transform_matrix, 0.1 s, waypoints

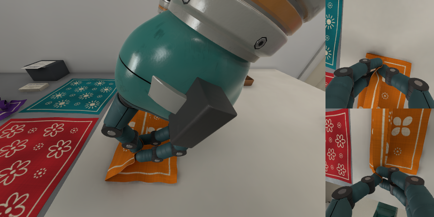R 290 31 897, 13 40 -91, 8 -92 -39, 0, tips 0 -4 144, 12 2 145, -12 5 145. L 558 23 898, 21 26 -94, 7 -97 -25, 0, tips 0 5 144, 12 -4 145, -12 -5 146. Base. Head 0 38. Camera 194 0 1036, 79 0 -61, 0 -100 0
right matrix: 0.987 0.085 0.133 0.290 0.024 -0.916 0.401 0.031 0.156 -0.393 -0.906 0.897; gripper: 0.000; thumb: 0.000 -0.004 0.144; index: 0.012 0.002 0.145; middle: -0.012 0.005 0.145
left matrix: 0.975 0.069 0.209 0.558 0.013 -0.966 0.258 0.023 0.220 -0.249 -0.943 0.898; gripper: 0.000; thumb: 0.000 0.005 0.144; index: 0.012 -0.004 0.145; middle: -0.012 -0.005 0.146
base: 0.000 0.000 0.000
head: 0.002 0.662

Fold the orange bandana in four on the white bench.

right matrix: 0.987 0.085 0.139 0.285 0.025 -0.922 0.387 0.013 0.161 -0.379 -0.911 0.877; thumb: 0.000 0.005 0.139; index: 0.012 -0.004 0.141; middle: -0.012 -0.003 0.141
left matrix: 0.970 0.082 0.229 0.559 0.007 -0.951 0.310 0.000 0.243 -0.299 -0.923 0.878; thumb: 0.000 -0.004 0.139; index: 0.012 0.003 0.142; middle: -0.012 0.003 0.142
base: -0.001 -0.001 0.000
head: 0.002 0.649
